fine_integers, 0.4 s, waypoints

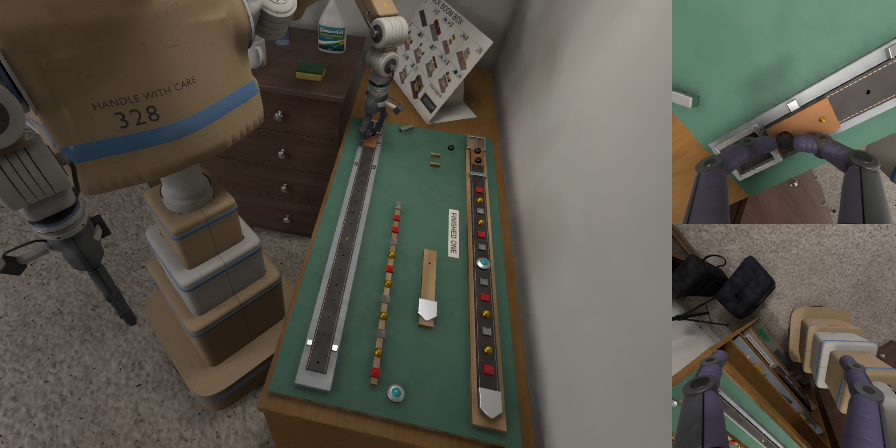R 308 -235 214, 0 1 -100, -100 1 0, 126, tips 0 -74 146, 0 74 147. L 120 555 37, 0 0 -100, 18 -98 0, 15, tips 0 17 130, 0 -14 131. Base. Camera 772 -194 757, -47 45 -76, 65 76 4
30758,-23544,21422,-22088,22239,35,12610,0,-7440,14611,0,7366,14673,11973,55481,3727,-31248,-2809,-20,1470,0,1714,13013,0,-1416,13077,0,0,0

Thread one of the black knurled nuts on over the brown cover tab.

30737,-23554,21427,-22084,22235,46,12610,0,-7436,14613,0,7360,14675,11994,55442,3908,-28256,-13675,34,2400,0,2243,12916,0,-1956,13025,12,0,-1
